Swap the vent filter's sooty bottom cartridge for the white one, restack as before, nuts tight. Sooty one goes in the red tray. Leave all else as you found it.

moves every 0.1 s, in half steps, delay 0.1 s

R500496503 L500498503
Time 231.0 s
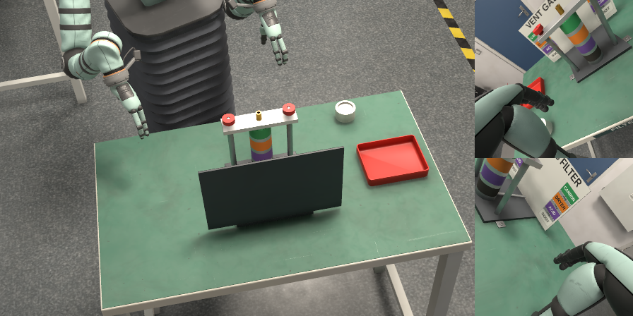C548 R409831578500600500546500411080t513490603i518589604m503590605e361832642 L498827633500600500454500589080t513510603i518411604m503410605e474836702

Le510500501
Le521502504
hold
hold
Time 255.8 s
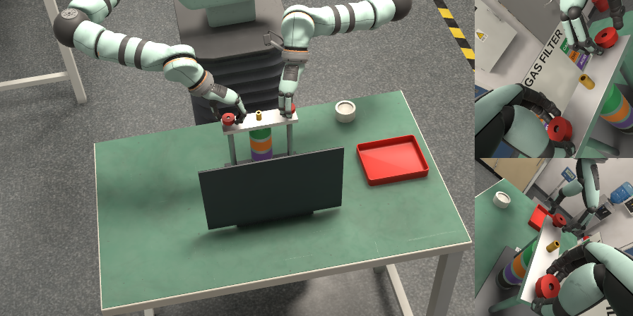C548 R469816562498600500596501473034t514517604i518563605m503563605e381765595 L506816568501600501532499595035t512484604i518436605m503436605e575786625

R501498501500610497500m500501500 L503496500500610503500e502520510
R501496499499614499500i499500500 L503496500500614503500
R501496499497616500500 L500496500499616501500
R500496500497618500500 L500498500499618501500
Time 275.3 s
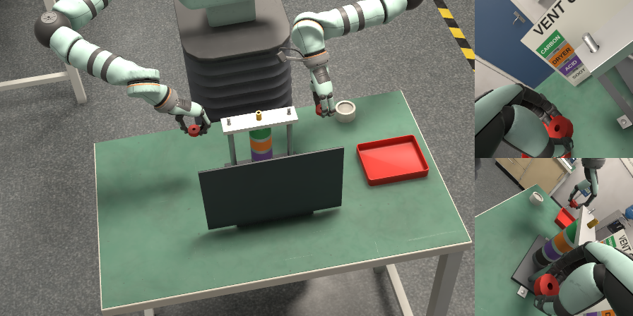C548 R446832567499600500600501495024t513521604i518558605m503557605e364775606 L527833580500600500463500593024t513478604i518441605m503442605e585787636

R495602517499552499500 L502600518499524501500t501488497
R496590516499544499500 L502588516500520500500
R497576511500534500500 L502572513500514500500e499528518
R499558507499522501500 L502556507499508501500e496520510
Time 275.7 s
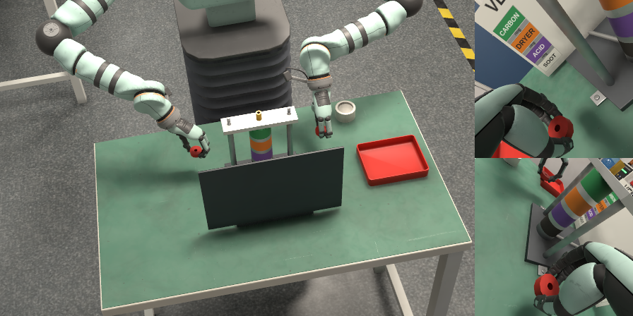C548 R444854570500600500591500458024t513521604i518558605m503557605e362785610 L527855583500600501480500598024t513478604i519442605m503442605e586798643

R499546504499510501500t501509498i500493498m500498499 L500542503499504501500t501491498i499507499m500502500e495518506
R500534503t500503500i500498500m500499500 L500530503t500497500i500502500m500501500e494514503
R499524501t500499500i500501500m500501500 L500524503t500501500i500499500m500499500
R500512503t500499500i500501500 L500512503t500501500
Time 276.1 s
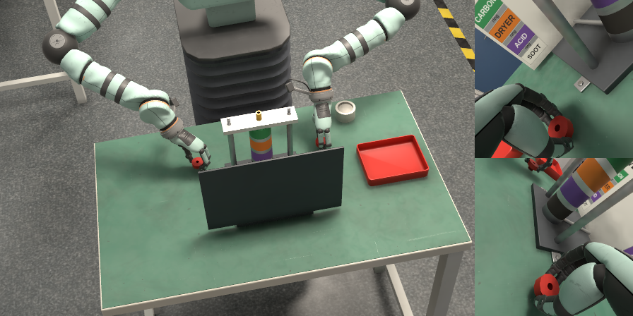C548 R444866570500600500586500449024t513521604i518558605m503557605e363793612 L528866584500600500484500599024t513479604i518441605m503442605e586802645

Rt500499500i500502500m500502500 Lt500502500i500498500m500498500
Rt500498500i500503500m500503500 Lt500502500i500498500m500497500
R500498500500502500500t500494500i500506500m500506500 Lt500506500i500494500m500494500
Rt500492500i500507500m500508500 Lt500508500i500494500m500493500
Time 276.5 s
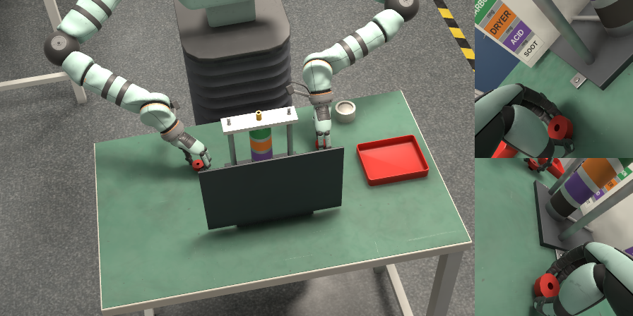C548 R444868571500600500586500449029t513519605i518561605m503559605e364795613 L528868584500600500484500599029t512481604i519439605m503440605e585803646

R500496503i500505500 Li499495500
Rm501504500
hold
hold
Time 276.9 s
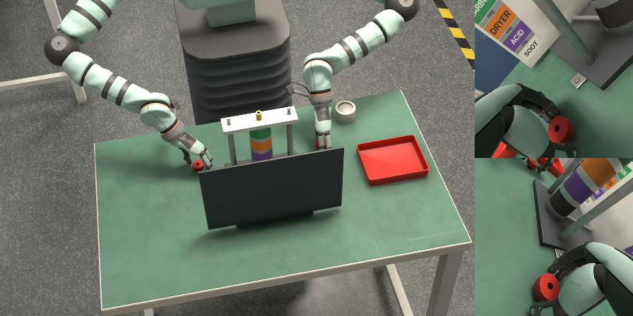C548 R444868571500600500586500448043t513511605i518567605m503567605e364795613 L528868584500600500484500599043t512488604i518433605m503433605e585803646

R500498500
R501498499 L501498499
hold
hold
hold
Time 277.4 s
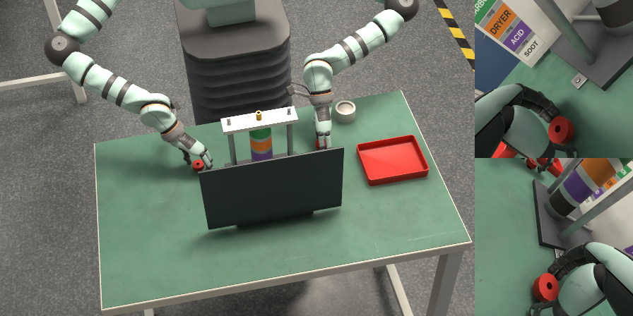C548 R444868570500600500586500448044t513511605i518567605m504568605e364795612 L528868583500600500484500599043t512489604i518433605m503433605e585803645

R500482503t500497500i500503500m500503500 L500480503t500503500i500497500m501497500
R500464503 L500460503
R503444506497496500500 L499434501
R510430512492490500500t500498500i500502500m500502500 L499414499t501502500i500498500m500498500
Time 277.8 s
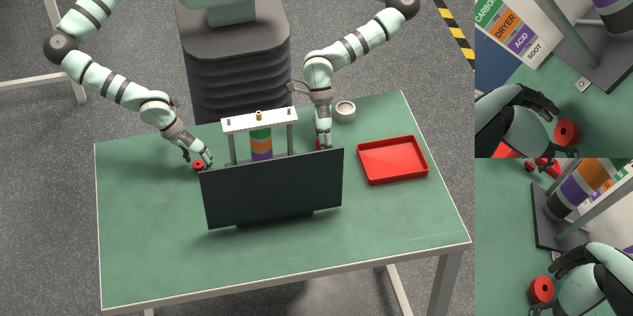C548 R444864570500600500586500448048t512509605i518570605m504570605e363793612 L528864583500600500484500599047t512491604i518431605m504431605e586801645

R529442527477478503500t500493500i500507500m500507500 L497402492t501504500i500496500m500496500e512446478
R547464544465466505500t500489500i500511500m500510500 L494396486
R555478552458460504500 L492394482t500503500
R555484552456458505500m500505500 L491394480
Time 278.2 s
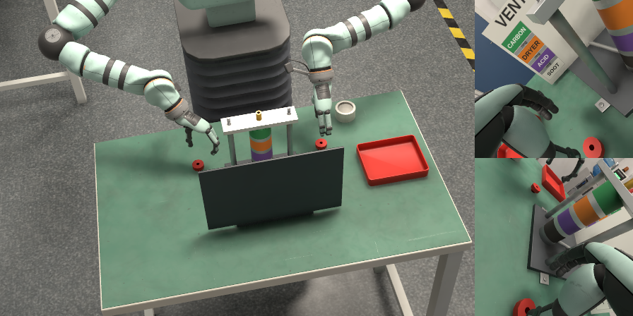C548 R450853575499599484593495463061t512503605i518577606m504576605e362790612 L527844581500600500484500599054t513494604i518427605m504427605e589791641

R557486551456456505500 L487396479
R559488548458456504500 L480400478
R572492538460460504500 L460410473
R583496520466466504500 L437426471
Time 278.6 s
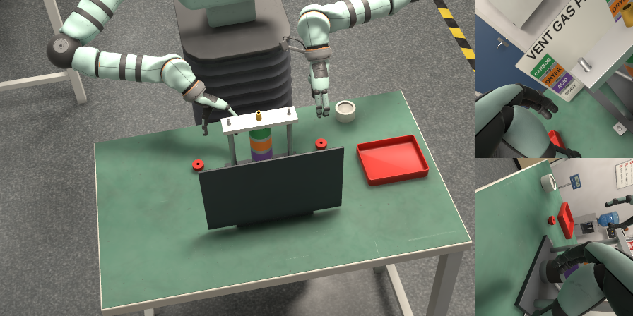C548 R463850585506588453600492498071t512497605i518581605m504581605e366798613 L524821576500600500484500599056t513495604i518426605m504426605e587778635

R585502492479480502500 L417450471
R577508468492492500500 L406474472
R558510453 L400488475
R537508447 L403496477
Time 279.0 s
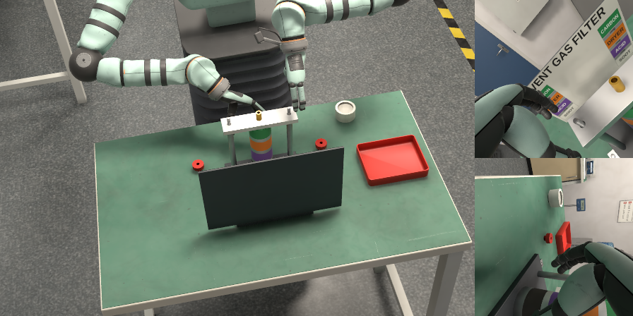C548 R481851584514579440599495516071t512497605i518581605m504581605e380805607 L507810569500600500484499599056t513495604i518426605m504426605e573772621

R520504444 L420510485
R510504446t500502500i500498500m500497500 L443524490t500497500i500502500m500503500
R507502457t500504500i500495500m500495500 L467536494t500494500i500505500m500505500
R506500467t500504500m500495500 L486540498
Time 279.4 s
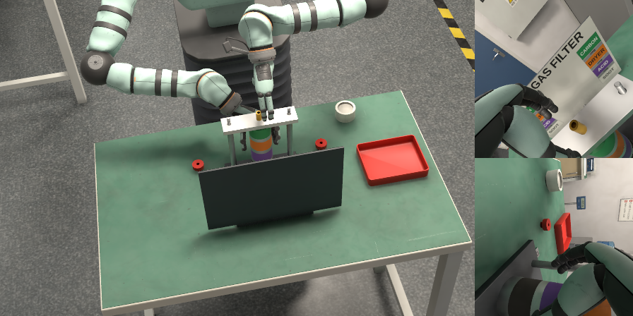C548 R487853571514579440599495516070t512498605i518581605m504581605e387802602 L490813565500600500484500599055t513495604i518427605m504427605e557772612

R505498477t500504500i500496500m500495500 L497536503t500495500i500505500m500505500
R504496484t500504500i500495500m500495500 L500526503t500495500i500505500m500505500
R501498493t500504500i500495500m500495500 L500512503t500501500i500505500m500505500
Rt500504500i500495500m500495500 L500502503t500496500i500502500m500501500
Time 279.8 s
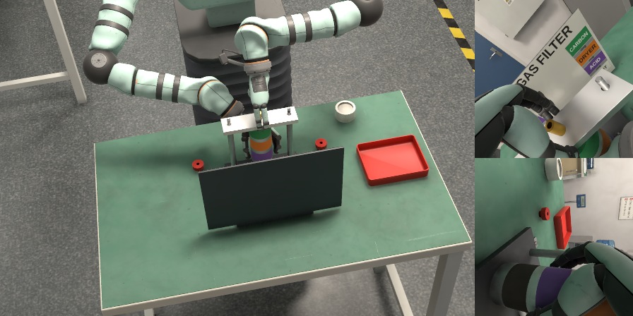C548 R488853565514579440599495516059t513503605i518575605m504574605e390800599 L488821564500600500484500599045t513490605i518432605m504432605e555778612

Rt500504500i500495500m500495500 Lt501487498i500506499m500502499
Rt500499500i500495500m500495500 Lt501477496i500511498m500505499
Rt500503500i500498500m500499500 Lt502475495i500514497m500507498
Rt501512499i500494499m500497499 L501494501
R500496500t501521498i499489499m500495499 L500488503t502474494i499517497m500510498
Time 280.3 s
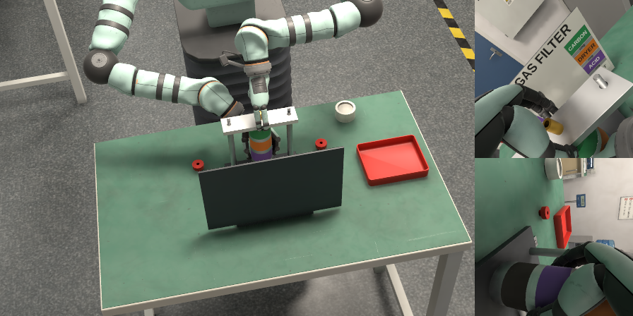C548 R488853565514579440599494516052t512504605i518570605m504569606e390800599 L488821564500600500484500599042t513489604i518434605m504433605e555778612

Rt502523497i499487498m500493498 L500478503i499516497
R500496503t501524497i499484498m500491498 L500466503
L500460503
L502458504
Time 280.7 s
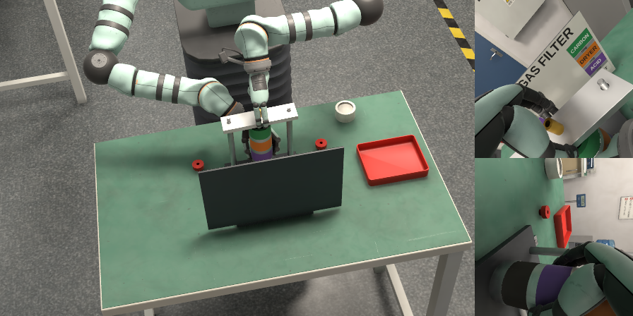C548 R488853564514579440599494516049t513508604i518569605m503569605e390800599 L488818564500600500484500599042t513489604i518434605m504433605e555776612

L500458503
L500464503
L500478503
hold
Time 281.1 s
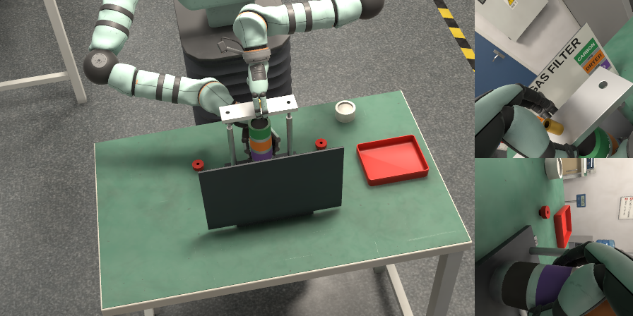C548 R488853565514579440599494516048t513507605i518569605m503568605e390800599 L488810564500600500484500599042t513489604i518434605m504433605e555771611

hold
hold
hold
hold
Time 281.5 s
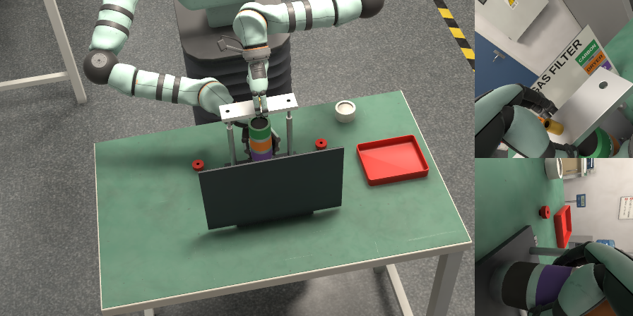C548 R488853565514579440599494516048t513507605i518569605m503568605e390800599 L488810564500600500484500599042t513489604i518434605m504433605e555770611

L500496506
hold
hold
hold
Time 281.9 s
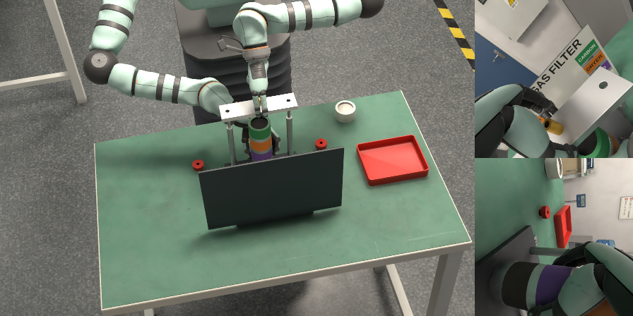C548 R488853565514579440599494516048t513507605i518569605m503568605e390800599 L488810564500600500484500599042t513489604i518434605m504433605e555770611

L516488504
L536484506
R500490503 L560486510
R502486504 L581488513
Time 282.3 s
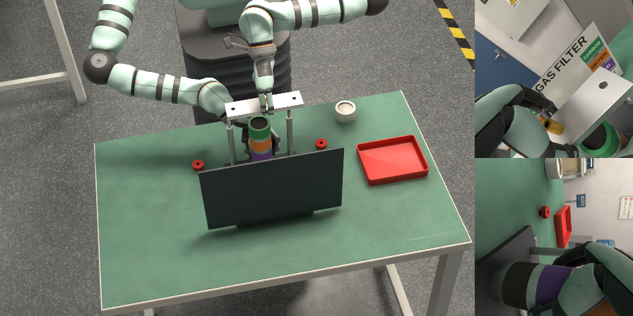C548 R488853565514579440599494516048t513507605i518569605m503568605e390800599 L493809565500600500484500599042t513489604i518434605m504433605e559770613

R503482503 L594490523
R502480504 L599494533
R498482514 L599496538
R495486526 L595496543
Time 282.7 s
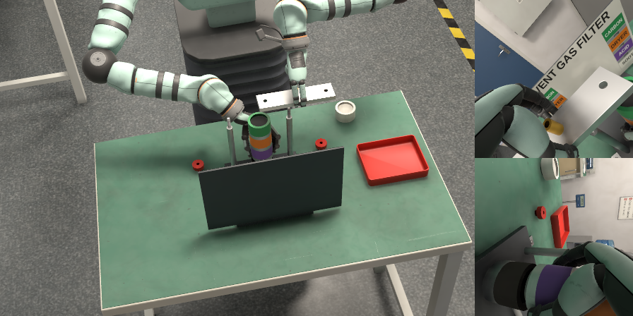C548 R488850565514579440599494516048t513507605i518569605m503568605e389798599 L513808570499600500484500599042t513489604i518434605m504433605e576769623

R494490538 L592496546e574502579
R491492547 L592496546
R492494555 L593506544501498499500
R488496560 L589518543501496499500
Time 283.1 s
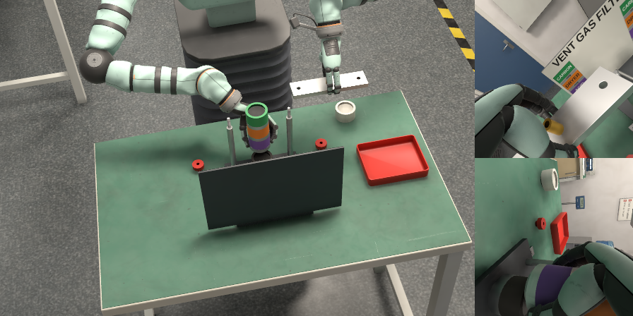C548 R486849573514579440599494516048t513507605i518569605m503568605e387801601 L534808580499600500484500599042t513489604i518434605m504433605e592769641

R478496559t499523497 L580538540501492499500
R468496552 L568556536501488499500
R456498538e460494520 L553572531500484500500
R446498526 L540582527500482500500
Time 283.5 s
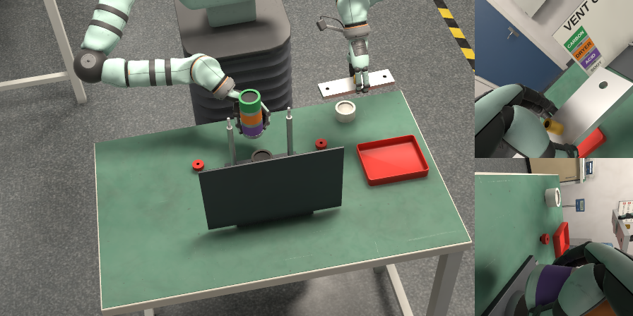C548 R481849585514579440599494516048t512507605i518569605m503568605e381805606 L551819588499600500477500597042t513489604i518434605m504433605e601769659

R440496514 L532590525501480499500
R437496506 L529592522501480499500
R436496503 L529590522499480499500
R438498505 L528586523499482499500
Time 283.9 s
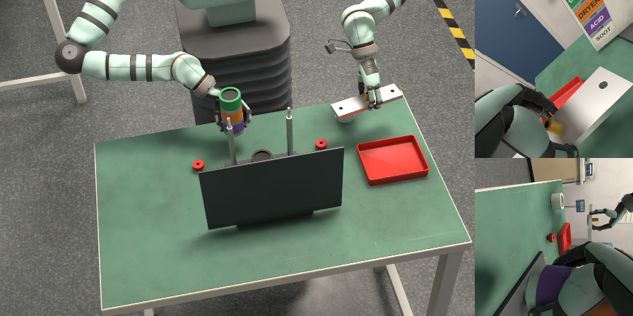C548 R468849587514579440599494516048t512507605i518569605m503568605e369801611 L559840593499600500463499593042t513489604i518434605m504433605e603777665

R438496505 L525578521500484500500
R439496503 L517564514500488500500
R443496502 L509548508500494500500
R451498503 L503538506500496500500
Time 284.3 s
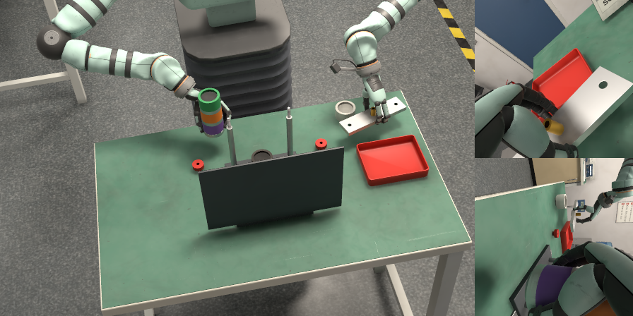C548 R455849587514579440599494516048t512507605i518569605m503568605e358793618 L564857596499600500453499589042t513489604i518434605m504433605e602787668

R462496502 L502534504
R475496504 L501534501t500480497i500512499m500507499
R489496503 L500530503t500493500i500504500m500502500
R496496502 L500520503t500501500i500499500m500499500
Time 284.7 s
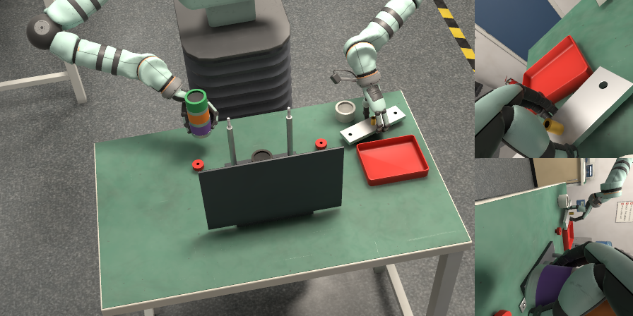C548 R448849588514579440599494516048t512507605i518569605m503568605e352788623 L564866597499600501452499588042t513489604i518433605m504433605e600793669

L499508501t500501500
Lt500501500i500498500m500498500
Lt500502500i500498500m500498500
Lt501506500i500494500m500494500
Lt500508500i500492500m500492500
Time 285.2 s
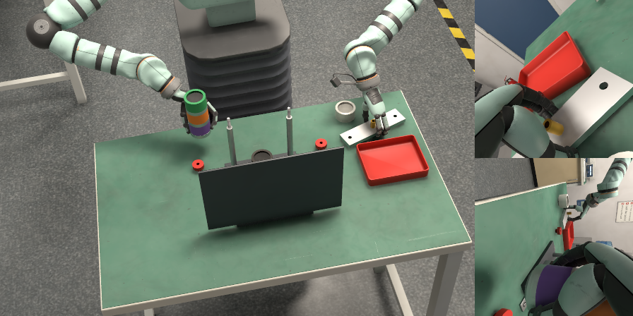C548 R447849587514579440599494516048t512507605i518569605m503568605e352788623 L564868597499600500452499588048t513492605i518431605m503431605e599795669

Lt500506500m500494500
hold
Lt500500499
L500496500
R500496503 Lt500499500
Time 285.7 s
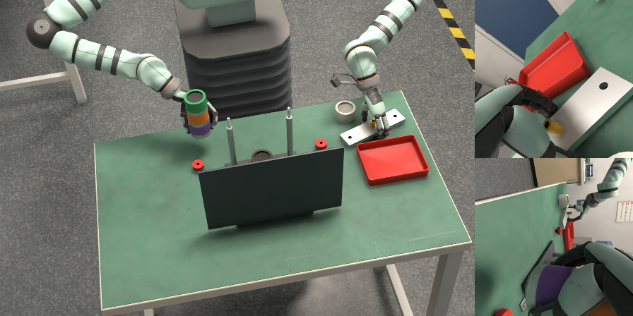C548 R447849587514579440599495516048t512507605i518569605m503568605e352788623 L564868597499600500452499588062t513498605i518423605m503424605e599795669

hold
Rt501523497
L500488503t500502500i500498500m500498500
L499472504e506480497
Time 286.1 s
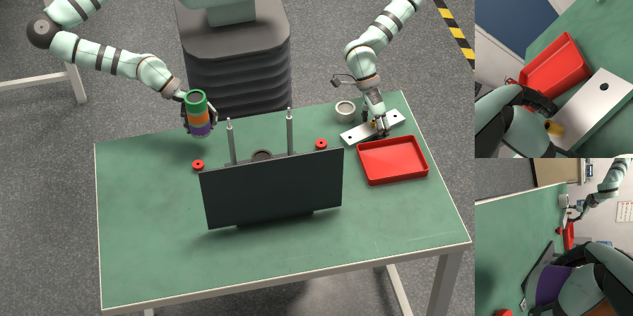C548 R447849587514579440599495516048t512507605i518569605m503568605e352788623 L564867596499600500452499588061t513498604i518423605m503424605e599795669

L497446503i500499500e510466495
L494420500e514454497
L472420498500504500500e507466487
L435440493500508500500e492500468
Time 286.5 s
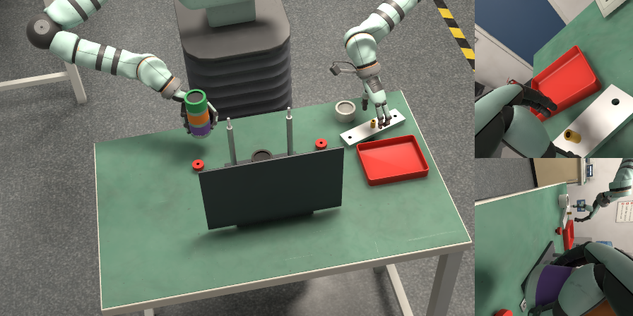C548 R448849587514579440599495516048t512507605i518569605m503568605e352788623 L563855596499600500453500588064t513499604i518422606m503422605e601788668

L409466491500510500500e476530447
L396486487500512500500e463546435
L391494488500514500500
L392494489500514500500
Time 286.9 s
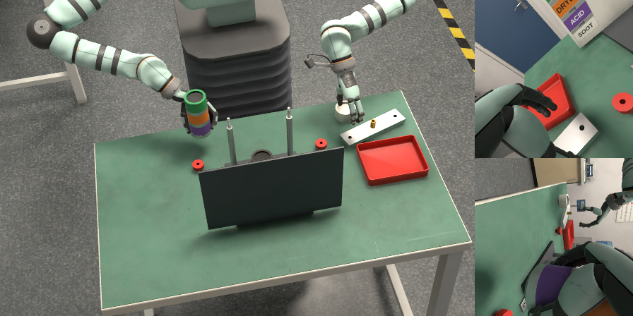C548 R447849587514579440599495516048t512507605i518569605m503568605e352788623 L543849593500600500460500592065t513499604i518422606m503422605e597792658

L392496489500514500500
L392496489500514500500
L391496490500514500500e426534436
L392494489499514501500e422526437
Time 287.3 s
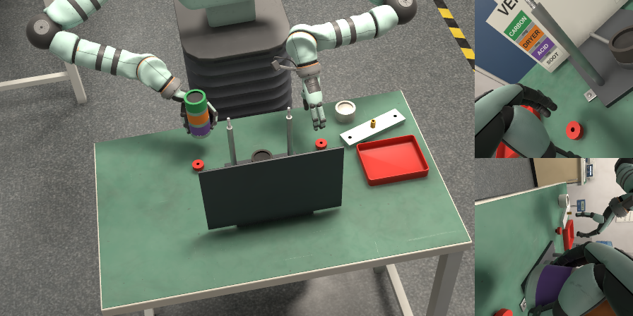C548 R447849587514579440599495516048t512507605i518569605m503568605e352788623 L519848590500600501470500595065t513499604i518422606m503422605e583803643

L392494489499514501500e418524444
L394496490499514501500e415520450
L405494476500512500500e418506453
L419496451500510500500
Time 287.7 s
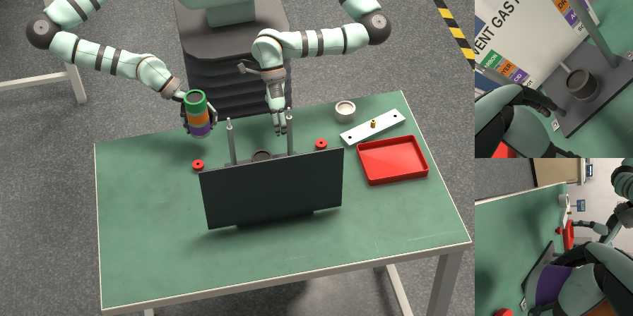C548 R447849587514579440599494516048t512507605i518569605m503568605e352788623 L495848586500600500480500598065t513499604i518422606m503422605e565808630

L450496428499508501500
L486496413
L509502421
L514516447
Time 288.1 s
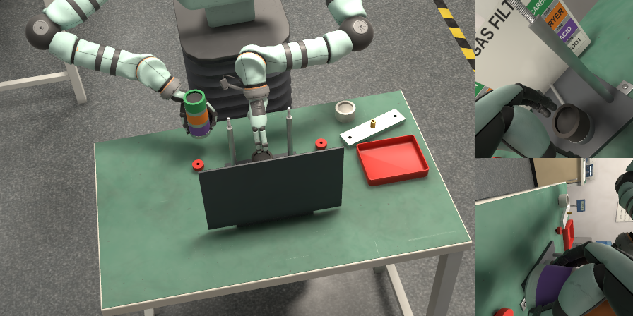C548 R447849587514579440599494516048t512507605i518569605m503568605e352788623 L486848570501600501484499599065t513500604i518422606m503422605e553805622

L512528473t500494500i500504500m500505500
L508536491
L503536500t500494500i500504500m500505500
L503530503t500495500i500504500m500505500e497506503
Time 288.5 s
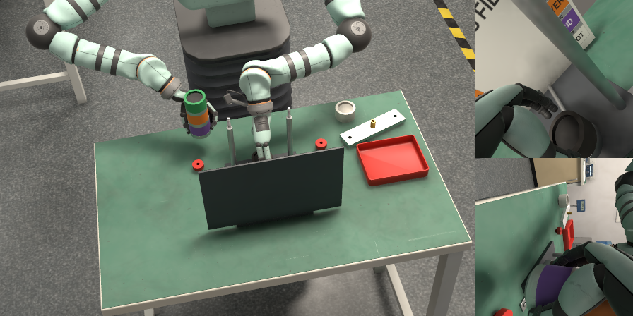C548 R447849587514579440599494516048t512507605i518569605m503568605e352788623 L488855564500600500484500599056t513495604i518425606m503426605e551806622

L503520503t500500501i500504500m500505500
Lt500501500i500504500m500505500
Li500501500m500499500
Lt500491500i500503500m500501500
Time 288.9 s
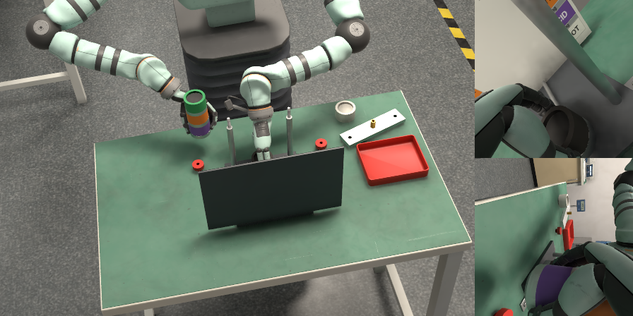C548 R447849587514579440599494516048t512507605i518569605m503568605e352788623 L488859564500600500484500599052t513495605i518429605m503430605e551807622

Lt501482498i500508499m500503499
Lt501477497i500512499m500507499
Lt501480498i499513499m500508499
Lt501479497i499515498m500510498
hold
L503498503
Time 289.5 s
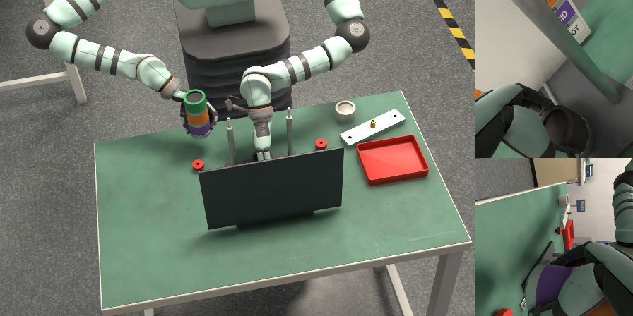C548 R447849587514579440599494516048t512507605i518569605m503568605e352788623 L488859564500600500484500599049t513492605i518430605m503430605e551807622

hold
L503496503
L503494503
L503486503
L502474504
L500468514
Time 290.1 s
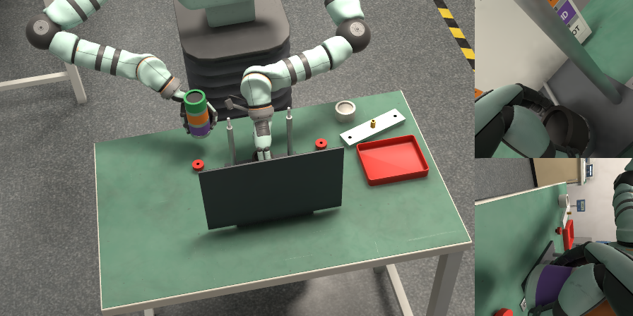C548 R447849587514579440599494516048t512507605i518569605m503568605e352788623 L488858565500600500484500599049t513492605i518431605m503431605e551807622

L498468531
L493478557
L492490581
L505496593e523522525
